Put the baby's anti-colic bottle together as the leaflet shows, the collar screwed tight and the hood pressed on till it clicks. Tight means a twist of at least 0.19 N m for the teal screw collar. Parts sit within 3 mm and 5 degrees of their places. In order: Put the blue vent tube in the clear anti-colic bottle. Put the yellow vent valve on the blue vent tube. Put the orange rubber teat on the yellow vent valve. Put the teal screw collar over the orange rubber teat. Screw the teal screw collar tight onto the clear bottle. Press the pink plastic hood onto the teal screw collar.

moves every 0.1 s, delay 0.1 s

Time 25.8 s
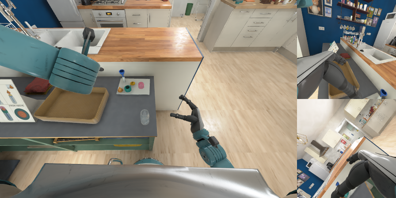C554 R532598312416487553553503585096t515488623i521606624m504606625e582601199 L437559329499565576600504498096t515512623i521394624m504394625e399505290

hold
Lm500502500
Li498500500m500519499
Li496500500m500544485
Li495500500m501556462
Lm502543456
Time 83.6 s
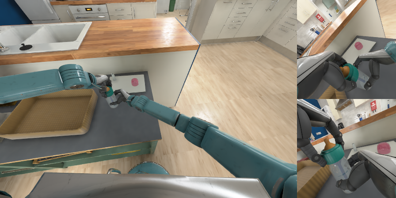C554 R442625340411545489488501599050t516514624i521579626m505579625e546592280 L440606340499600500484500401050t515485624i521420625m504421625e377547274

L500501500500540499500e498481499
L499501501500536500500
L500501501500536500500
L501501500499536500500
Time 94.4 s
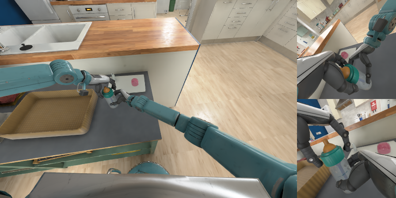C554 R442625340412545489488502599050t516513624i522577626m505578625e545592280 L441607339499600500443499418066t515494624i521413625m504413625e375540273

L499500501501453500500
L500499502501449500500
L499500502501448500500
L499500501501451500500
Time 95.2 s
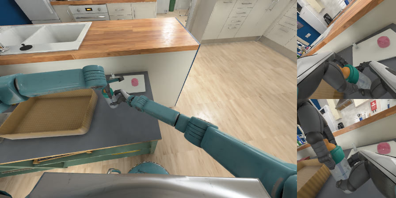C554 R442625340412545489488502599050t516513624i522577626m505578625e545592280 L440607340500600501558501419066t515494624i521413625m504413625e388550287

hold
hold
hold
Lt500499500i500502500m500502501
L500500500500501500500t500493500i500507500m500507501
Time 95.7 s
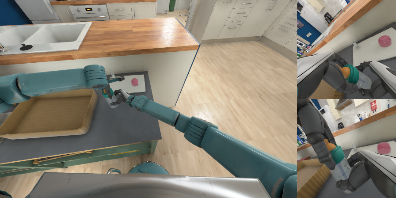C554 R442625340412545489488502599050t516513624i522577626m505578625e545592280 L440607340499600501559501419066t515494624i521413625m504413625e389550287

Lt500488500i500511500m500511500
Lt500493500i500504500m500502500
Lt501486499i500507500m500502499
Lt501477496i500512498m500504498
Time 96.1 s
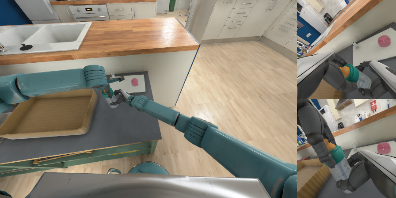C554 R442625340412545489488502599050t516513624i522578626m505578625e545591280 L440607339499600501558501418054t515489625i521420625m504420625e389550287

Lt501475496i499514498
L500500501500503500500t502473495i499519497m500509499
L500500501500516500500m500509499
L500501501500530500500
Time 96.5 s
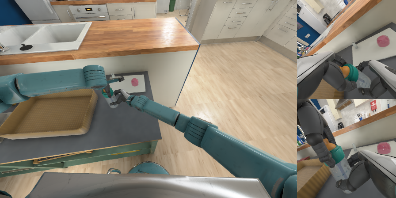C554 R442625340412545489488502599050t516513624i522578626m505578625e545591280 L440607340500600500554501416051t515486624i521421625m504421625e389550287

L500501501500542500500t502472494e474489475
L500501501500549500500
L500501500500550500500
L500501500499549500500
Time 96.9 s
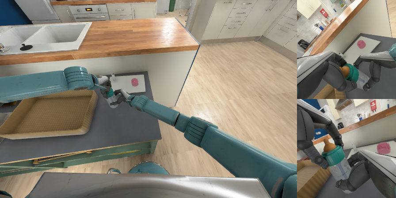C554 R442625340412545489489502599050t516513624i522578626m505578625e545591280 L440608340499600500494500400050t516486625i521421625m503422625e379547278

L501501500500545500500e491486490
L501501500500540499500
L500501501499536499500
L500501501499535500500
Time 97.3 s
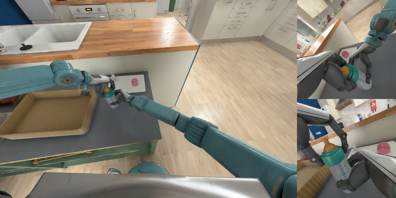C554 R442625340412545489489502599050t516513624i522578626m505578625e545592280 L440607339499600500436500423050t516486625i521421626m503422625e375541272

L500501501500536500500
L501501500500537500500t499473494e509515510
L501501500500539500500
L501501499500537500500
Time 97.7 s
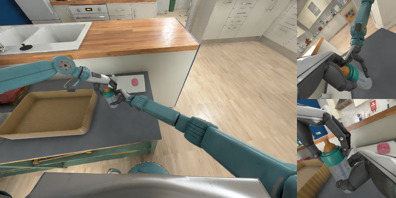C554 R442625340412545489489502599050t516513624i522577626m505578625e545592280 L441607340499600501406500466050t517486625i520421626m503422625e377544276

L501501499500523500500
hold
L500500500499502500500
hold
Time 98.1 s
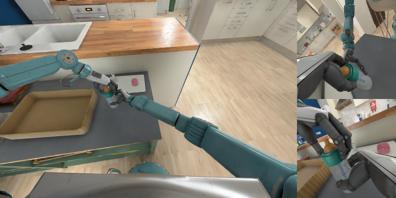C554 R442625340412545489489502599050t516513624i522578626m505578625e546592280 L441607340500600501400500494050t515486624i521421626m503422625e382547280

hold
L501500500500502501500
L500501500500513501500
L500501500500525501500
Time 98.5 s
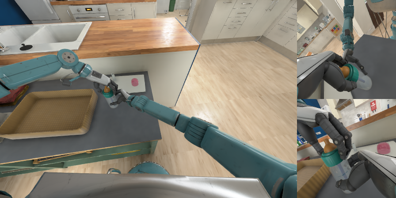C554 R442625340412545489489502599050t516513624i522577626m505578625e546592280 L441607340500600500400500497050t516486624i521421626m503422625e382547281

L500501499500532500500
L500501499500532500500t493473494
L501500498500521500500
L501500500500509501500t489475495i501516497m502507498
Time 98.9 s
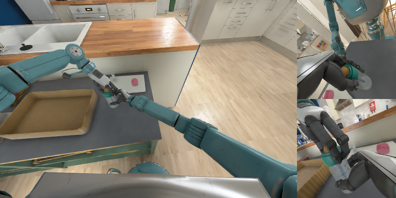C554 R442625340411545490490501599050t518512624i521577625m505577625e545592279 L441607339500600501407500538049t522486624i520422626m503422625e390549288

Lt488477495i501514497
Lt486478496i501513498m502506499
Lt486479496
Rt500548483m501485496 Lt486478495i501513498
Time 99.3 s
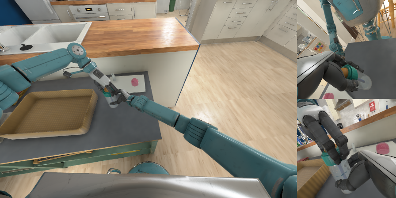C554 R442625341411545491490502599050t519512624i521577625m505577625e545592279 L441607339499600501409499540049t520486624i520423625m503422625e391549289

Lt493484498i500509499m501506499
L500501501500502500500t498495500i500503500m501503500
Lt501501500i499499500m500501500
L500501501500502500500t500501500i499498500m500499500
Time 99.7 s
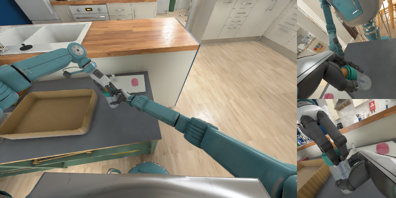C554 R442625341411545490490502599050t519513624i521577625m505577625e545592279 L441607339499600500409499541049t519486625i521423625m503421626e391549289

Lt499502500i499497500m500498500
Rt500547484 L500501501t499502500i500497500m500497500
L500498501t498505500i500495500m500495500
L500486501t496510500i500489500m500490500
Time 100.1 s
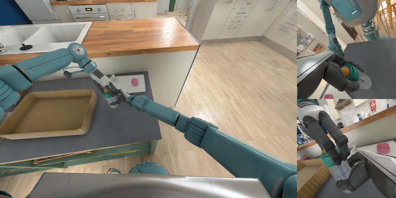C554 R442625340412545489489502599050t516512624i522577625m506578625e545592280 L441608339499600500409499542057t521490625i520419626m503418626e392549290

L500472500500497500500t495511500i500489500m501490500e494485498
L502463500499489500500t496506500e490481495
L505458501497480501500e489481493
L511461503495472501500e490483493
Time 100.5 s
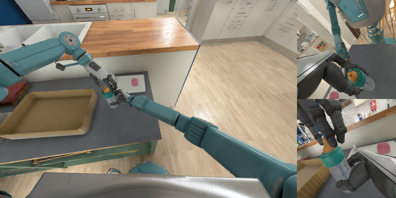C554 R442625340412545489489502599050t515513624i522577625m506578625e545592280 L442595339499600499405499532077t516500625i521408626m504408626e390544289

L516467505494467500500e491485493
L515477507494465499500t500499500e491488492
L513484509494465499500
L512491510494465498500
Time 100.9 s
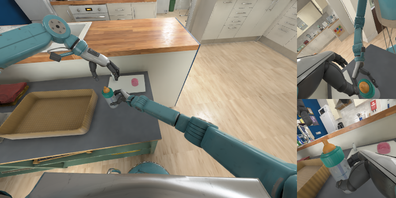C554 R442625340412545489488502599050t515513624i522577625m506578625e545592280 L448582341501600491401499484077t515499625i521408626m504408626e386537286

L511496512495465497500
L509502513495464496500
L509505513495464496500e497493497
L509509515496465496500e499494499
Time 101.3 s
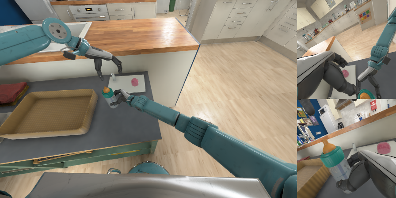C554 R442625340412545489488502599050t515513624i522577625m506578625e545591280 L452581346510599486419500442076t515499625i521408626m504408626e383535283

L508513516497465495500e501497501
L507517517498464494500e503499503
L507520518498464494500e506501506
L507523518499464494500
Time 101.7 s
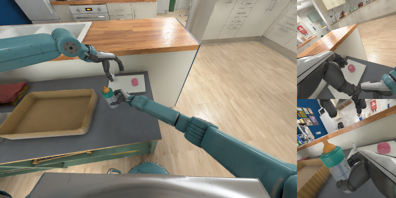C554 R442625340412545489488502599050t515513624i522577625m506578625e546592280 L457586354525596491466500406076t515499625i521408626m504408626e384533284

Rt503547484 L507525519499464494500
L507525519500464494500
L507526520501464494500
L508528521502464495500
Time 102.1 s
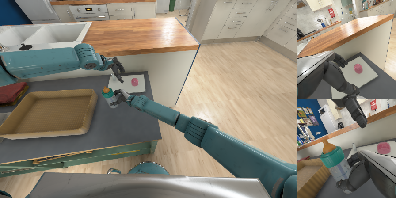C554 R442625340412545489488502599050t515513624i522577625m506578625e545592280 L460597362535594506518500402076t515499625i521408626m504408626e389538289

L509530522503464495500e536524521
L510532524504463495500e543525521
L511533525504464496500e550528519
L511533524503470497500e551527515
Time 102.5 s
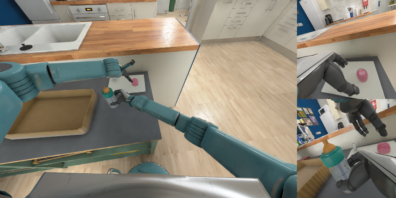C554 R442625340412545489488502599050t515513624i522577625m506578625e545591280 L464609373533590528565500424076t515499625i521408626m504408626e404548298

L509528521503477498500
Rt504548483i498470491 L505518512502487500500
L502508504501494501500
hold
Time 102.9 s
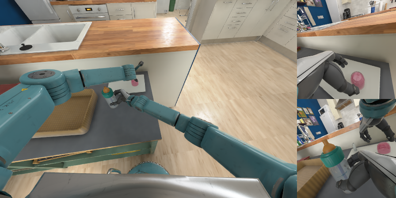C554 R442625340412545489488502599050t515513624i522577625m506578625e545592280 L467618380526588540583500444076t515499625i521408626m504408626e421557302

hold
hold
hold
L503510503
L506520507
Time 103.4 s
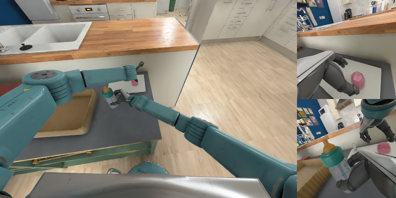C554 R442625340412545489488502599050t515513624i521577625m506578625e546592280 L467619381525588540584501446076t515499625i521408626m504408626e423558302

L507525509
L507523509
L505519508
L504514506
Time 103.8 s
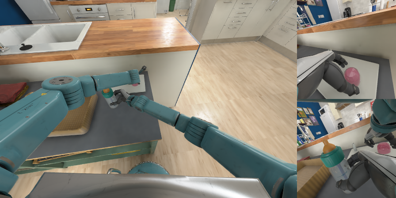C554 R442625340412545489488502599050t516513624i521577625m506578625e545592280 L470629384525588540584501445076t515499625i521408626m504408626e431563302

L502507504
L501503501
hold
L500501500
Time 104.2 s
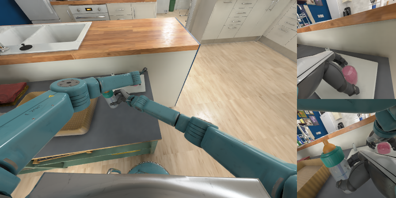C554 R442625340412545489488502599050t516513624i521577625m506578625e545592280 L471632386525588540584501446076t515499625i521408626m504408626e435565301

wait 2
Lt500499500i501502500m500502500
Lt500497500i501504500m500504500
hold
Lt500497500i500504500m500505500
Lt499497500i500504500m500505500
Rt505547483 Lt499497500i500504500m500505500
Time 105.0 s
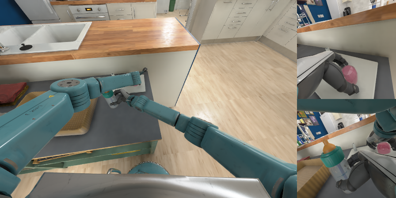C554 R442625340412545489488502599050t516513624i521577625m506578625e545592280 L471632386525588540584501446070t516496625i521412626m504412626e435565301

Lt500497500i500505500m500505500
Lt500497500i500505500m500505500
Lt500497500i500505500m500506500
Lt500496500i500505500m500506500
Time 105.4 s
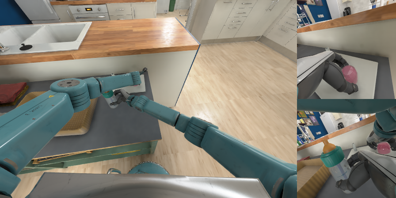C554 R442625340412545489488502599050t516513624i521577625m506578625e545592280 L471632386525588540584501446061t515493625i521417626m504418626e435565301

Li500505500m500506500
Lt500496500i500505500m500506500
Lt500501500i500505500m500501500
Li500505500m500500499
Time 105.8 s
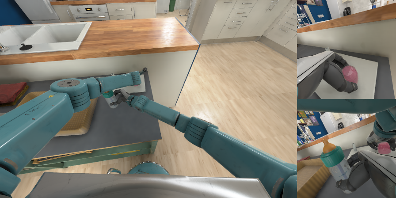C554 R442625340412545489488502599050t516513624i521577625m506578625e545592280 L471632386525588540584501446051t515490625i521424626m504425626e435565301

Lt500492499i500505499m500504498
Lt502472496i499514497m500510497
Lt504456489i499524493m500515496
Lt504453485i499528490m500516495
L500498500t504452484i499531489m501519494
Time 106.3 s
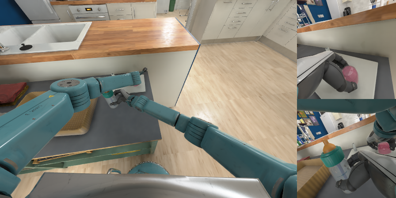C554 R442625340412545489488502599050t516513624i521577625m506578625e545592280 L471632386525588540584501446047t515488624i521426625m504426625e435565301

L498489498m501519494e491491502
L495477494500501499500e479484504
L489468484500503500500
L482463474499504500500
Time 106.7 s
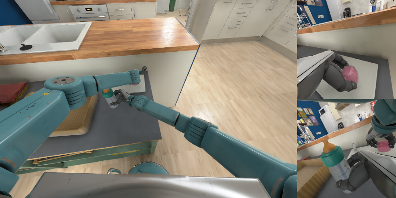C554 R442625340412545489488502599050t516513624i521577625m506578625e545592280 L470627384526588540584501445046t515487625i522426625m504426625e430562302

L477461467499505500500
L475460464500506500500e446476487
L474461463500507500500e448475483
L473463462499507500500e451477478
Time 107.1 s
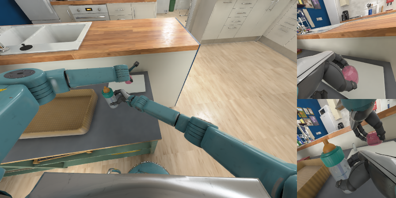C554 R442625340412545489488502599050t516513624i521577625m506578625e545592280 L461610371528588539579501439046t515487625i522426625m504426625e408553299

L472464460499508500500e453479473
L472465459499508500500e456480469
L473469460499507501500e460483466
L474473463499506500500e465486464
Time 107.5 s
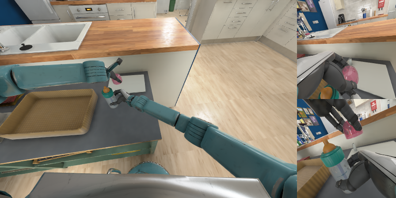C554 R442625340412545489488502599050t516513624i521577625m506578625e546592280 L450594354532588535572501431046t515487625i522426625m504426625e388543287

L479484470500504500500e474490470
L485497479500503500500e482497477
L492512489
L497520496499501500500
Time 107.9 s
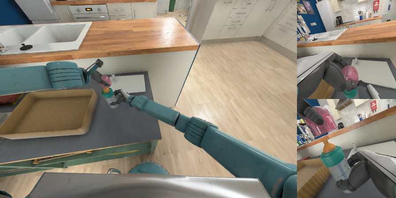C554 R442625340412545489488502599050t516513624i521577625m506578625e545592280 L441587340534588533568502426046t515487625i522426625m504426625e376540274

L499516500
L500507501
hold
hold
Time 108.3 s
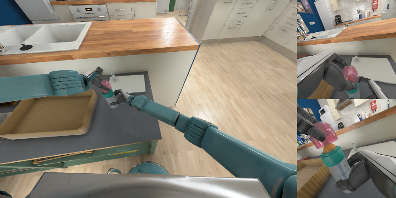C554 R442625340412545489488502599050t516513624i521577625m506578625e545592280 L440593339535588532567501426046t515487625i522426625m504426625e376542273

hold
L497506500
L495511499500500501500
L496512499
L499510500
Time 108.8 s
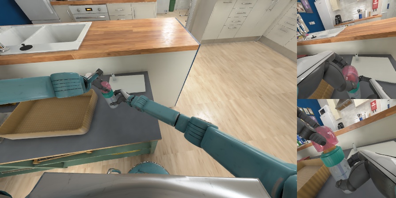C554 R442625340412545489488502599050t516513624i521577625m506578625e545592280 L440595339534588532567501426046t515487625i522426625m504426625e375543273

L500510501
L501510501
L501510501
L501512501
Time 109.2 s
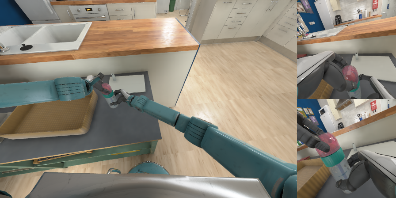C554 R442625340412545489488502599050t516513624i521577625m506578625e545592280 L439599340534588533567502426046t516488625i522426625m504427625e375545273

L501514501
L500515501
Rm499483495
hold
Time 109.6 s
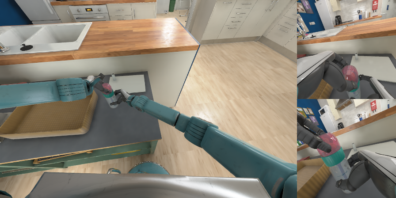C554 R442625340412545489488502599050t517513624i521578625m506578625e545591281 L439599340535588534567502426046t517488625i523427625m505427625e375545273

L500510499
L500507499
L500503499
L499500499
